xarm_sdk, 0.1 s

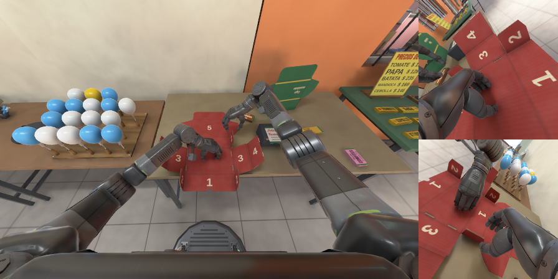R 578 -125 104, -9 0 -100, 0 100 0, 42, tips 15 19 124, 21 76 125, 4 76 125, -12 76 122, -27 78 109. L 452 -7 18, 0 -1 -100, -17 99 -1, 47, tips 15 -15 124, 21 -76 126, 4 -78 125, -12 -78 122, -28 -80 110. Base. Head 0 50. Camera 77 0 633, 63 0 -78, 0 -100 0
right.set_servo_cartesian([577.8, -125.0, 104.4, -179.9, -5.2, -179.9])
right.set_gripper_position(371)
right.move_thumb(15.0, 19.1, 124.3)
right.move_index(20.9, 76.4, 124.9)
right.move_middle(3.7, 75.7, 125.2)
right.move_ring(-12.5, 75.6, 121.9)
right.move_little(-27.5, 78.5, 109.4)
left.set_servo_cartesian([451.9, -7.2, 17.6, -179.7, 0.1, -170.2])
left.set_gripper_position(412)
left.move_thumb(14.9, -15.5, 124.4)
left.move_index(21.1, -76.1, 125.6)
left.move_middle(4.2, -77.9, 124.8)
left.move_ring(-12.5, -78.3, 121.6)
left.move_little(-27.8, -79.9, 109.6)
base.move(0.0, 0.0, 0.0)
head.move(-0.1, 50.0)

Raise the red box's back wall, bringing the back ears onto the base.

right.set_servo_cartesian([576.2, -126.0, 92.2, -179.9, -5.3, -179.9])
right.set_gripper_position(317)
right.move_thumb(15.0, 22.1, 124.3)
right.move_index(20.9, 74.4, 124.9)
right.move_middle(3.7, 72.7, 125.2)
right.move_ring(-12.5, 71.8, 121.9)
right.move_little(-27.5, 76.5, 109.4)
left.set_servo_cartesian([450.9, -5.7, 10.9, -179.7, 0.0, -170.2])
left.set_gripper_position(419)
left.move_thumb(14.7, -15.7, 124.7)
left.move_index(21.1, -79.1, 125.6)
left.move_middle(4.3, -78.1, 124.8)
left.move_ring(-12.4, -78.6, 121.7)
left.move_little(-27.7, -80.1, 109.5)
base.move(-0.1, 0.0, 0.0)
head.move(0.0, 49.9)
